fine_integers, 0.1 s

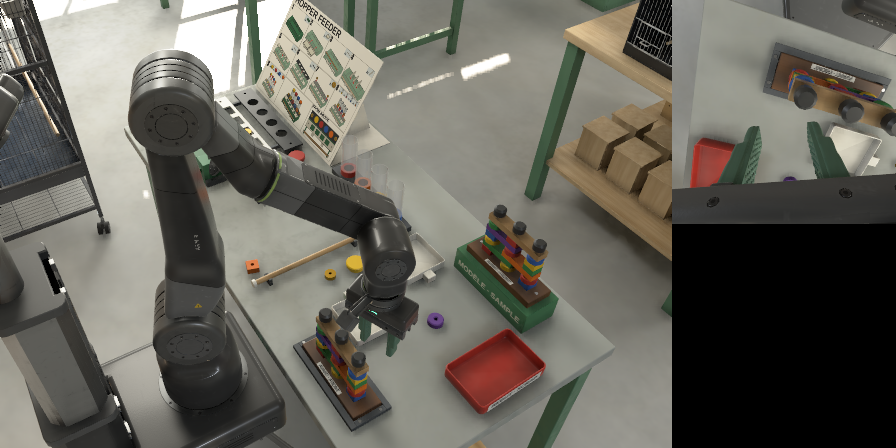R 322 -179 190, 1 0 -100, -39 92 0, 42. Base. Camera -89 -707 1143, 37 60 -71, 86 -51 1
32210,-17944,18993,-6322,30717,-27,4189,0,0,0

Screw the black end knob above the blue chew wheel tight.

36327,-20180,20253,-6336,30783,75,8189,-1,-1,-3
